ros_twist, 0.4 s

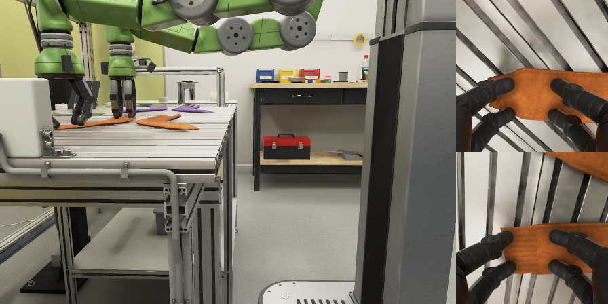R 600 -105 816, 0 0 -100, -19 98 0, 36, tips 18 -26 147, 18 26 146, -18 26 146, -18 -26 146. L 662 105 817, 0 0 -100, -68 -73 0, 36, tips 18 26 147, 18 -26 147, -18 -26 147, -18 26 146. Base. Camera 276 848 891, 4 -98 -19, -100 -4 -1

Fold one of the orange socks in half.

right_twist: {linear: {x: 0.000, y: -0.001, z: -0.009}, angular: {x: 0.00, y: 0.00, z: 0.00}}
right_gripper: {position: 0.037}
right_thumb: {thumb_x: 0.000, thumb_y: 0.000, thumb_z: 0.000}
right_index: {index_x: 0.000, index_y: 0.000, index_z: 0.000}
right_middle: {middle_x: 0.000, middle_y: 0.000, middle_z: 0.000}
right_ring: {ring_x: 0.000, ring_y: -0.002, ring_z: -0.001}
left_twist: {linear: {x: -0.001, y: 0.000, z: -0.013}, angular: {x: 0.00, y: 0.00, z: 0.00}}
left_gripper: {position: 0.036}
left_thumb: {thumb_x: 0.000, thumb_y: 0.000, thumb_z: 0.000}
left_index: {index_x: 0.000, index_y: 0.000, index_z: 0.000}
left_middle: {middle_x: 0.000, middle_y: 0.000, middle_z: 0.000}
left_ring: {ring_x: 0.000, ring_y: 0.000, ring_z: 0.000}
cmd_vel: {linear: {x: 0.000, y: 0.000}, angular: {z: 0.000}}
